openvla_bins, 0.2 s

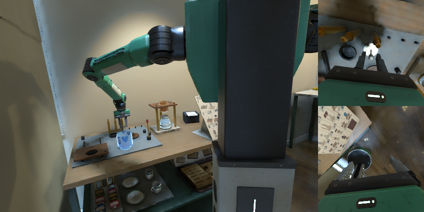R 687 -273 924, 7 97 22, 98 -4 -17, 110. L -264 149 1225, 8 97 22, 93 -15 35, 32. Base. Camera 461, -7 -97 -22

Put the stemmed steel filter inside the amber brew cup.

128 128 128 128 128 128 255 128 129 128 129 128 129 0 128 128 128
